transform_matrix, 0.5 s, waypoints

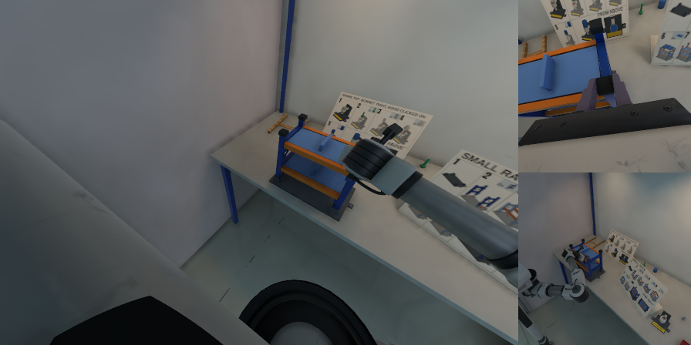R 731 -23 287, 79 -9 -60, -12 -99 0, 28. Base. Head 32 46. Camera 239 42 640, 59 36 -72, 52 -85 0
matrix: 0.597 -0.115 0.794 0.731 -0.070 -0.993 -0.091 -0.023 0.799 -0.001 -0.601 0.287; gripper: 0.028
base: 0.000 0.000 0.000
head: 0.551 0.800

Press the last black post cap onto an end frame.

matrix: 0.601 -0.116 0.791 0.731 -0.072 -0.993 -0.091 -0.023 0.796 -0.002 -0.605 0.291; gripper: 0.000
